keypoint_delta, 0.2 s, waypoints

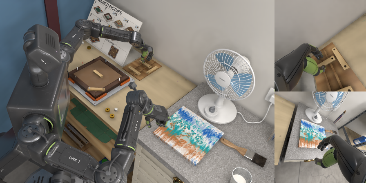R 156 964 792, 0 100 0, 94 0 34, 33, tips 15 23 124, 23 71 125, 6 71 125, -10 40 66, -21 39 60. L 149 1142 1450, -1 100 -1, -70 -1 -72, 27, tips 15 -26 124, 24 -68 125, 7 -68 125, -10 -40 66, -21 -39 59. Base. Camera 1191, 6 70 71, 100 -8 0

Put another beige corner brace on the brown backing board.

R499500500496500499505499501t500499500i500501500m500501500r500500500l499500500 L500516500496500497503500504t500501500i500500500m500499500r500500500l500500500 B500500500
